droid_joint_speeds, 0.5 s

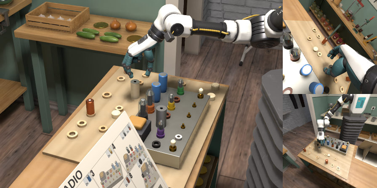R joints 2 46 103 45 -64 5, 463 -430 145, 0 2 -100, 100 9 1, 42, tips 15 19 124, 24 76 125, 6 75 125, -10 40 66, -21 39 60. Torso joints 458. Base. Camera 483 873 882, -2 -85 -53, -100 2 0

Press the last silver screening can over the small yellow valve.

[0.17, -0.13, -0.40, -0.19, 0.09, 0.02, 0.57, 0.000, 0.000, 0.000, 0.000, 0.000, 0.000, 0.000, 0.000, 0.000, 0.000, 0.000, 0.000, 0.000, 0.000, 0.000, 0.000, 0.000, 0.000, 0.000]
